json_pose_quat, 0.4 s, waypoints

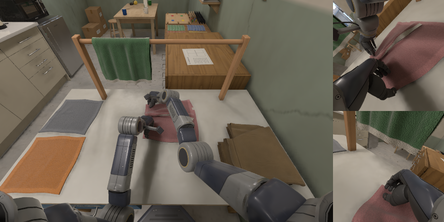R 695 104 827, 5 37 -93, 95 28 16, 11, tips 15 34 125, 21 60 125, 4 60 125, -13 61 122, -28 63 109. L 496 92 826, 0 0 -100, -98 21 0, 45, tips 15 -17 125, 21 -77 125, 4 -77 125, -13 -78 121, -28 -80 109. Base. Head 0 48. Camera 113 1 1418, 67 0 -74, 0 -100 0
{"right": {"position": [0.695, 0.104, 0.827], "rotation": [0.092, -0.576, -0.795, -0.169], "gripper": 0.011, "thumb": [0.015, 0.034, 0.125], "index": [0.021, 0.060, 0.125], "middle": [0.004, 0.060, 0.125], "ring": [-0.013, 0.061, 0.122], "little": [-0.028, 0.063, 0.109]}, "left": {"position": [0.496, 0.092, 0.826], "rotation": [0.001, -0.630, 0.777, -0.001], "gripper": 0.045, "thumb": [0.015, -0.017, 0.125], "index": [0.021, -0.077, 0.125], "middle": [0.004, -0.077, 0.125], "ring": [-0.013, -0.078, 0.121], "little": [-0.028, -0.080, 0.109]}, "base": [0.000, 0.000, 0.000], "head": [0.000, 0.838]}

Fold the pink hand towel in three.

{"right": {"position": [0.696, 0.104, 0.824], "gripper": 0.012, "thumb": [0.015, 0.033, 0.125], "middle": [0.004, 0.060, 0.126]}, "left": {"position": [0.496, 0.092, 0.820]}, "head": [0.001, 0.838]}
